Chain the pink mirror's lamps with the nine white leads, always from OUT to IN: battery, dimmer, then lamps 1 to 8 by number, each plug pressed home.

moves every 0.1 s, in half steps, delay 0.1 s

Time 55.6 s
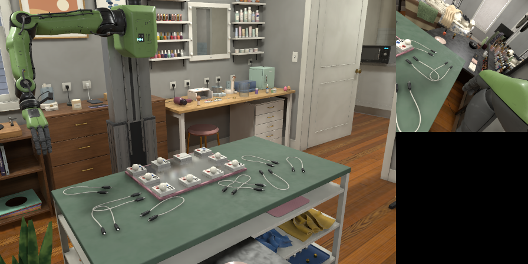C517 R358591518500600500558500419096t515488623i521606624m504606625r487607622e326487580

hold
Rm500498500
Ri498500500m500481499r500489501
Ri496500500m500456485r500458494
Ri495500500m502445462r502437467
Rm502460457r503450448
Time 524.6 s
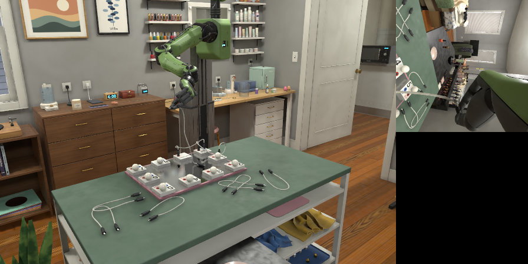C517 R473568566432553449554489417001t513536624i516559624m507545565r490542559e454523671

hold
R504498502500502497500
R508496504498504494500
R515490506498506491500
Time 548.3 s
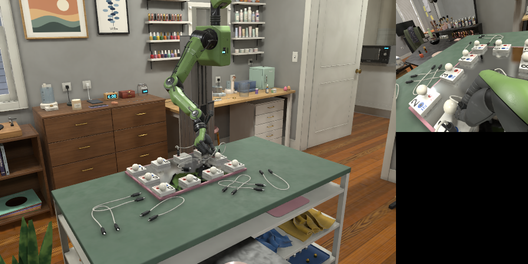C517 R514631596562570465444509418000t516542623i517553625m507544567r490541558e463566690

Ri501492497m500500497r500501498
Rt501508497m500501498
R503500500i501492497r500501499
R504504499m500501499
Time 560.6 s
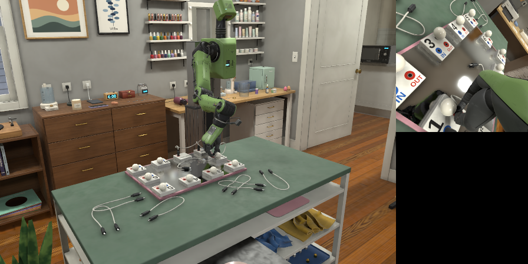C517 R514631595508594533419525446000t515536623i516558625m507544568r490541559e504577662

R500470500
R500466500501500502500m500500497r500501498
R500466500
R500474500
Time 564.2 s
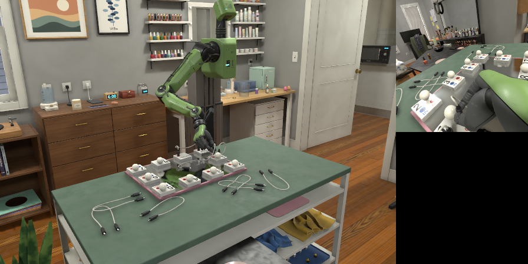C517 R513627596559571461446499416001t515536623i516558625m507545562r489544555e451577691

hold
hold
hold
R499500498
R499500498500500497500
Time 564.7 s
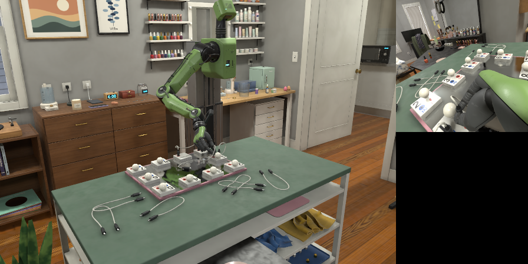C517 R513628596559571461447499416001t515536623i516558625m507545562r489544555e452578691

R499502498
hold
R500502500500498500500
hold
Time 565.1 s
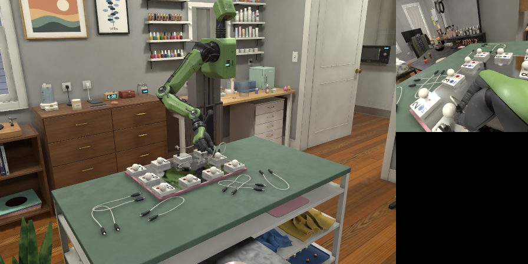C517 R513629596560570461446499416001t515536623i516558624m507545562r489544555e452578691

hold
hold
R501502502t502517494i503484494m500500501r500499501
R501504502t503521492i504480492
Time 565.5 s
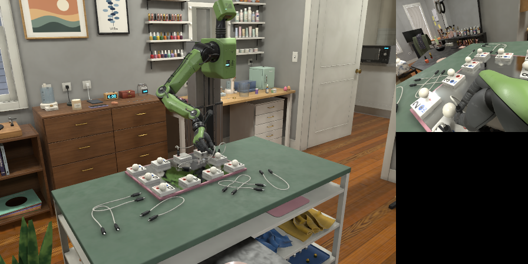C517 R513629596561570462447499415001t515536623i516558624m507545562r489544555e452578691

R500508500500498500500
R500510500i500479491
R499510498t502522491
Ri494481490
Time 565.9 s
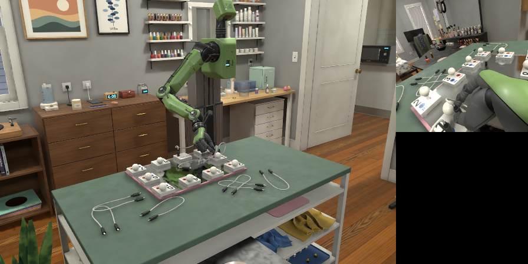C517 R513630597561570462448499415000t517536624i526555625m507545563r489543556e452579692

Rt509519492i493482490
Rt505510496i497490495
Ri501490496m500500499r500501499
Rt506493505i498508505m499498511r501498510
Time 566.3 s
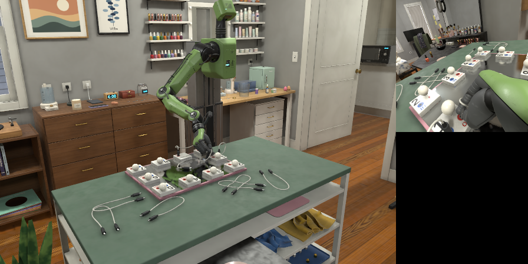C517 R513631596561570462448499415000t509548619i518546621m507545563r489543556e452579692

Ri498507504r501497510
Rt506495504i498504503
Rt507499503i499500501
Rt507500502
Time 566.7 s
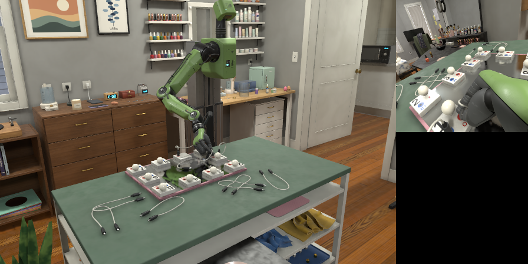C517 R513631596561570462448499415000t508545622i517550624m506543574r490540566e452579692

Rt507501502i500498500
Rt507502501
Rt508503499i501496498
Rt508515495i502486494m500500497r500501498
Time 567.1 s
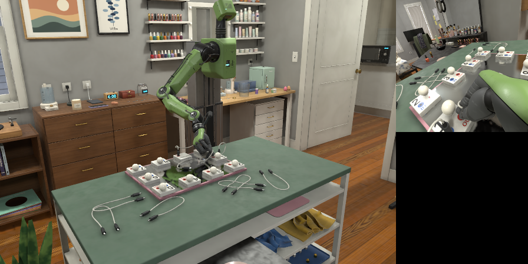C517 R513631596561570462448499415000t508545624i517549625m506543574r490540566e452579692

Rt509524491i504478489r500500497
Rt508525490i502479488m500500497r500500497
Ri501483490m500500497r500500497
Rr500500497
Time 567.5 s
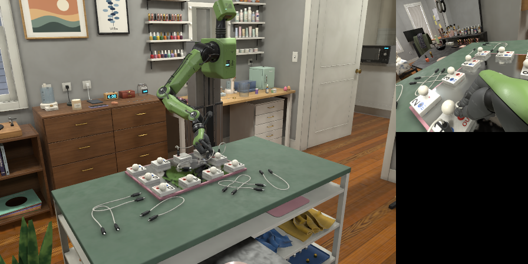C517 R513631596561570462448499415000t509549623i519542622m506544571r490540563e452579692

Rt508514495i501491496m501500497r500500497
Rt508508498i500497499r500500497
Rm500500497r500501497
Rt508510498i501493497m500500497
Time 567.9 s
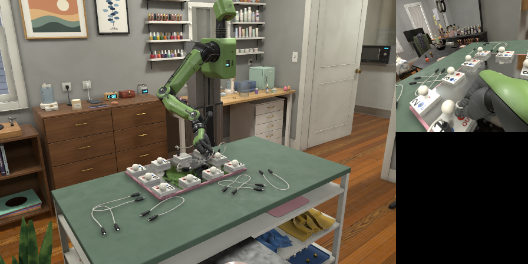C517 R513631596561570462448499415000t508549623i518543623m506545570r490540559e452579692

Rr500501498
Rm500500497
Rm500500497r500501499
Rm500500497
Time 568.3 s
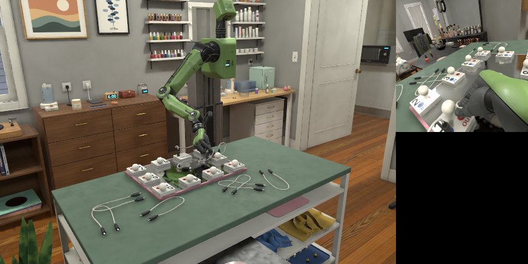C517 R513631596561570462448499415000t508548624i519544623m506547568r490542557e452579692

Rt508512496r499501499
Ri501491496
Rt508512496
Rt508512496m500499498
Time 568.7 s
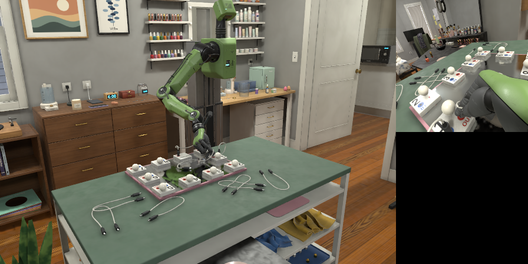C517 R513631596561570462448499415000t508549623i518544623m506548567r489543556e452579692

hold
hold
hold
hold
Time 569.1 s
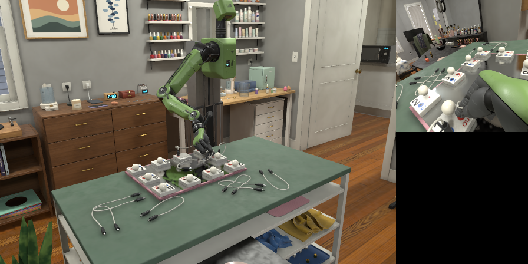C517 R513631596561570462448499415000t508549623i518543623m506547566r489543556e452579692

Rm500499498
hold
hold
hold
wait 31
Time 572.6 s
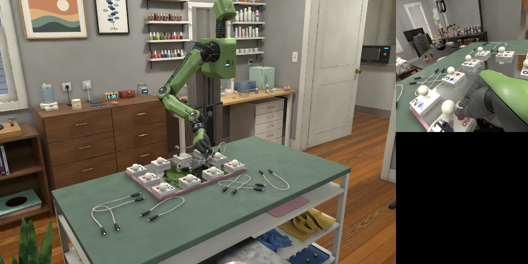C517 R513631596561570462448499415000t508549623i518544623m506547566r489543556e452579692

hold
hold
hold
hold
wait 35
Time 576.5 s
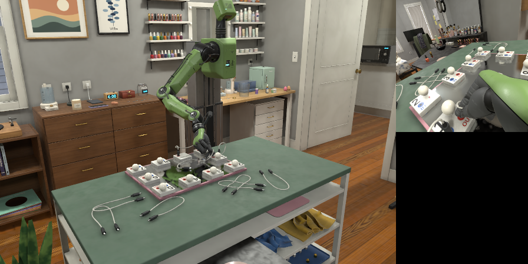C517 R513631596561570462448499415000t508549623i518544623m506547566r489543556e452579692

hold
hold
hold
hold
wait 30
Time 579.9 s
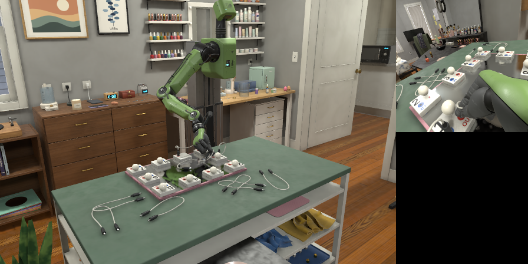C517 R513631596561570462448499415000t508549623i518544623m506547565r489543556e452579692

hold
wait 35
Ri502490495
Rt508512496
hold
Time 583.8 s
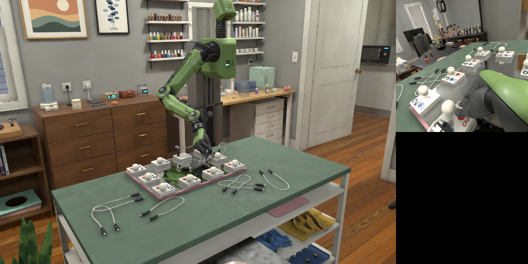C517 R513631596561570462448499415000t508549623i518543623m506547565r489543556e452579692

Rt509513496
hold
hold
Ri502491496
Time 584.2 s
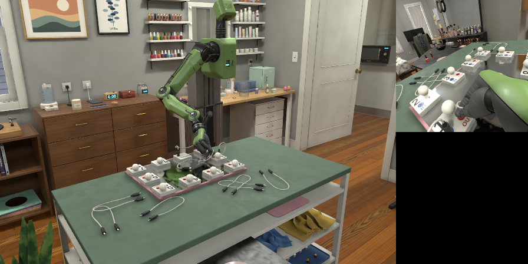C517 R513631596561570462448499415000t508549623i518542622m506547565r489543556e452579692

hold
hold
hold
hold
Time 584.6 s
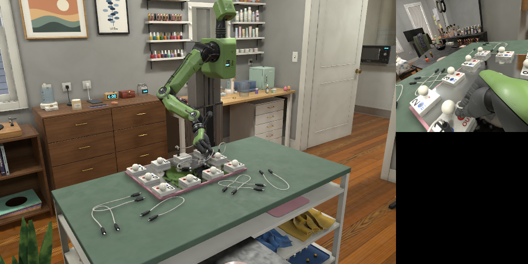C517 R513631596561570462448499415000t508549623i518544623m506547565r489543556e452579692

hold
Ri502489494
Ri502488494
Rt509515495
hold
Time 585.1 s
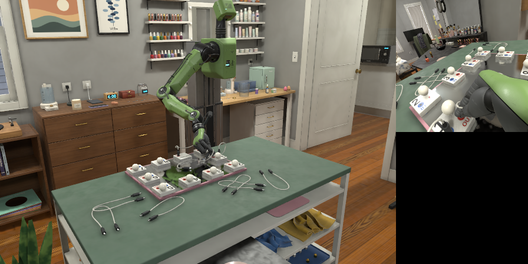C517 R513631596561570462448499415000t508549623i519542622m506547565r489543556e452579692

hold
hold
Rt508516494i501489494
Ri502488494
hold
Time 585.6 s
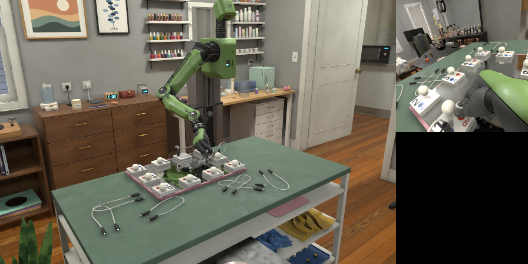C517 R513631596561570462448499415000t508550623i519542622m506547565r489543556e452579692

Rt509517494i502487494
hold
Rt509518493i503485492
Ri503486493
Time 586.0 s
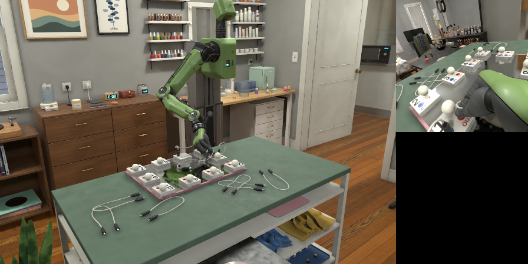C517 R513631596561570462448499415000t508549623i518543623m506548565r489543556e452579692

R495496497t509515495i502489495
R487490490497500500500t508512496i501492496
R477488478t508511497i501492497
R472490463496502501500t508510497i501493497
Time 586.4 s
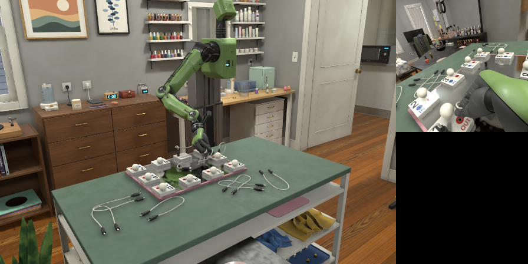C517 R511630595561569462448498415000t509549623i520543623m506547565r489543556e451578691

R473498452493504501500t507509497i498495497
R480504444493504501500i497497498
R486512449493504501500t506508498
R492520460496504501500t507506499i500497499
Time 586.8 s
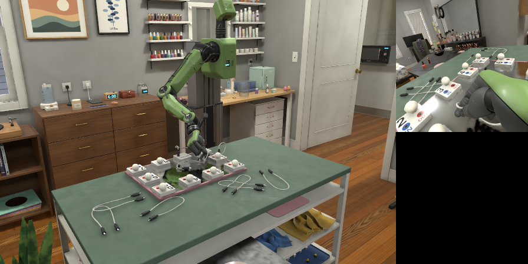C517 R506630585560568457446494416000t508550623i519542622m506547565r489543555e454578688

R498522476
R505520491
R510514500500500500500
R515512506502500499500
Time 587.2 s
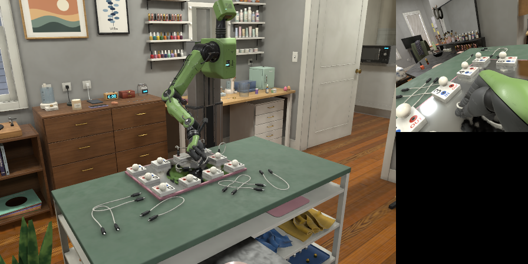C517 R506634581559567456445493417000t508548623i518544623m506548565r489543555e460582687

R512506505t508505499i500498499m500498500r501500501
Rt508494501i499507501m500498502r501499505
Rt507486502i497517503m500497505r501497507
Rt507482501i497520503m500498505r500499505
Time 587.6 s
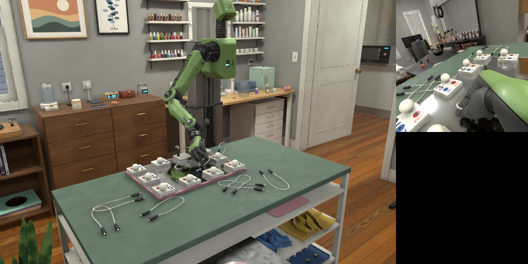C517 R507635582559567456445494417000t508548623i518544623m506546566r490542559e462584687

Rt509481501i497524502m500499505r500499506
Ri497524500m500499504
Rt502496500i500505499m500499503
Rt499498500i500501500
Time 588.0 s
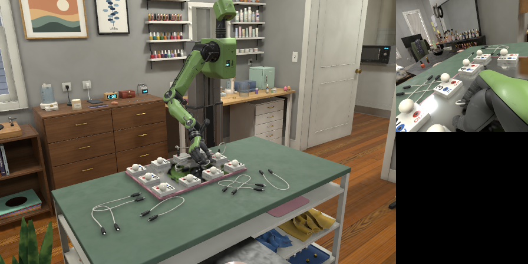C517 R507635582559567456445494417012t516529624i515568625m506544573r490540566e462584687

R498500501i500497500
R495500504
R489494506
R483486511i500499500
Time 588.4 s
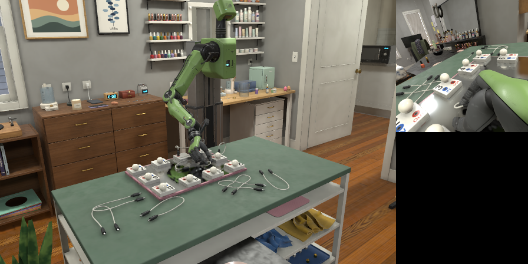C517 R507635582560567456445494417012t515528624i515566625m506543574r490540566e461584687

R474472516501498502500
R468456518
R470442517
R477434516
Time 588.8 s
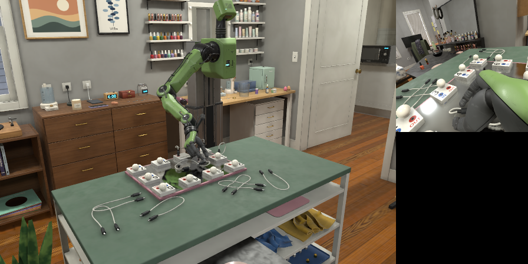C517 R501628585559568457446494416012t515528624i515566625m506543574r490540566e453577688

R486448511
R495476507501498502500
hold
R500500500500500500500
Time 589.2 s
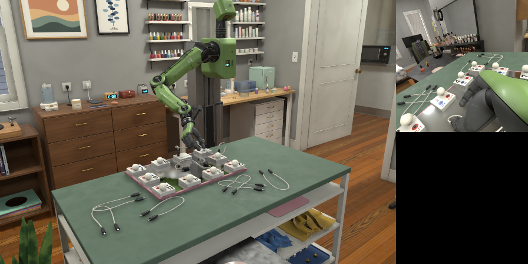C517 R499620587559569458446495416012t515528624i515566625m506543574r490540566e444563685

hold
hold
R498480488494502515500
R496458477490504529500
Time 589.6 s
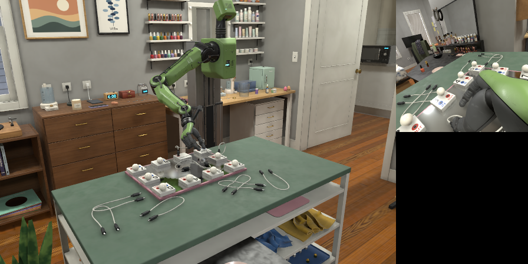C517 R499620587559569458446494416012t515528624i515566625m506543574r490540566e444563685

R494440468488506536500
R489436465489508537500
R481434464489512537500
R473434465491516536500
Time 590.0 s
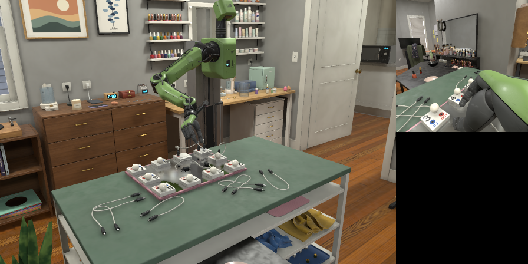C517 R496609580538578450446474420012t515528624i515566625m506543574r490540566e445560681

R464440470495518535500
R457448476498520533500
R449456482503522532500
R440464487506524529500
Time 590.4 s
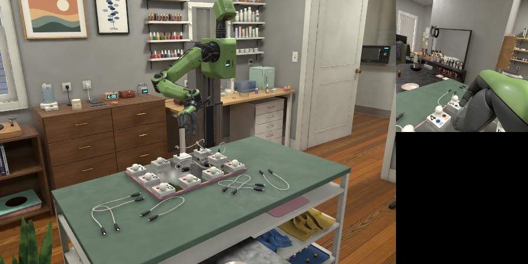C517 R487598574511583445444459428012t515528624i515566625m506543574r490540566e448559677

R437474493510526528500
R433480498512528527500
R433484504515528524500
R430486506516528523500
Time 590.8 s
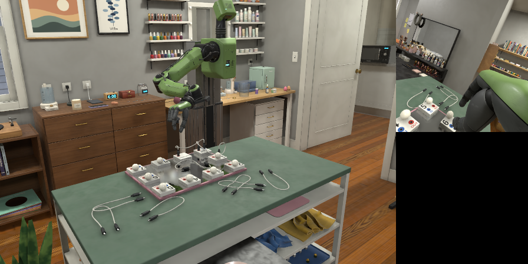C517 R473593573485586452440454435012t515528624i515566625m506543574r490540566e451559674

R430488509519528520500
R426488512520530517500
R426488514520530515500
R426488517521530513500
